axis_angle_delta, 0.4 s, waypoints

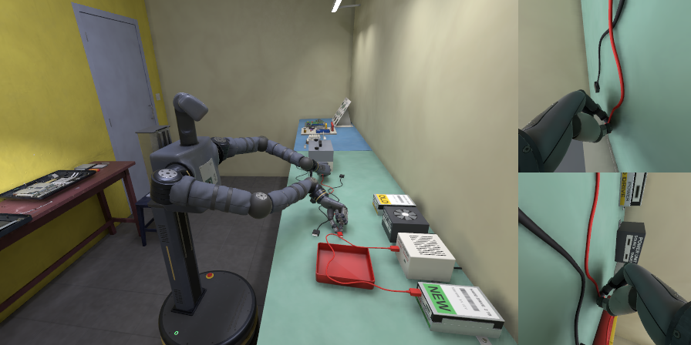R 665 -16 12, 12 -78 -61, 99 15 0, 0, tips 15 37 125, 16 52 126, 6 44 66, -10 40 58, -21 40 53. L 581 545 13, -11 78 -61, -99 -14 -1, 0, tips 15 -40 124, 17 -55 127, 6 -44 64, -9 -41 57, -21 -40 52. Base. Camera 614 -931 627, -26 89 -37, 96 26 -6

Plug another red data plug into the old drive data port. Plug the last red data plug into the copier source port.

right position: 0.0 0.0 0.7; rotation: 0.15 0.99 0.01 0.3; gripper: 0.0; thumb: 0.1 1.2 -0.4; index: 0.2 -1.0 -0.4; middle: 0.0 0.1 -0.3; ring: 0.0 0.2 -0.2; little: 0.0 0.2 -0.2
left position: -0.1 0.0 0.6; rotation: -0.49 0.87 0.05 0.5; thumb: 0.1 -1.0 -0.3; index: 0.2 1.4 -0.5; middle: 0.0 -0.1 -0.2; ring: -0.1 -0.3 -0.2; little: 0.0 -0.1 -0.1
base: 0.0 0.0 0.0
